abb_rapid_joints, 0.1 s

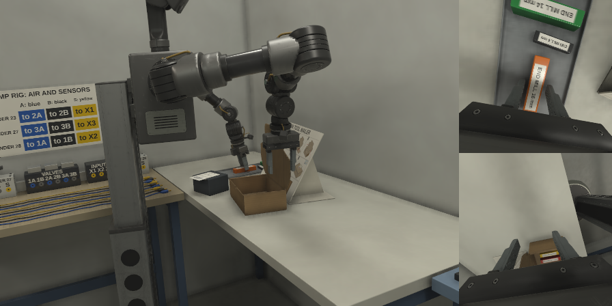R joints 101 23 -113 126 -65 -3 98, 406 -142 197, 0 7 -100, -100 -5 0, 66. L joints 79 74 -123 90 -36 -8 -62, 418 597 29, 20 4 -98, 23 -97 0, 42. Torso joints 884. Base. Camera 47 -1415 540, 14 97 -21, 98 -16 -7
T_ROB_R: MoveAbsJ [101.0,22.5,-112.8,126.4,-65.3,-3.2,98.3], vmax, fine, tool0;
T_ROB_R: g_MoveTo 66.4;
T_ROB_L: MoveAbsJ [79.4,74.2,-122.8,89.6,-36.4,-8.0,-62.5], vmax, fine, tool0;
T_ROB_L: g_MoveTo 42.2;
Set_torso [884.0];
Set_base [0.0,0.0,0.0];

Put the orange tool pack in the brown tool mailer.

T_ROB_R: MoveAbsJ [101.0,22.5,-112.8,126.3,-65.3,-3.1,98.2], vmax, fine, tool0;
T_ROB_L: MoveAbsJ [79.3,74.3,-122.8,90.0,-36.1,-8.6,-62.5], vmax, fine, tool0;
T_ROB_L: g_MoveTo 2.2;
